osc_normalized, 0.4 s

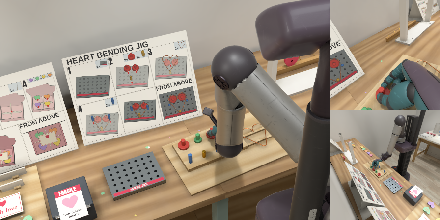R 540 182 50, 57 41 -72, 58 -81 0, 4, tips 15 33 125, 16 59 126, 6 44 75, -10 40 66, -21 39 59. Camera -531 434 1197, 72 -7 -69, -17 -98 -8

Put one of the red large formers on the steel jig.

[-0.001, 0.016, 0.176, 0.000, 0.000, 0.000, 0.96, 0.000, 0.000, 0.000, 0.000, 0.000, 0.000, 0.000, 0.001, -0.007, 0.000, 0.000, -0.007, -0.001, 0.000, -0.007]
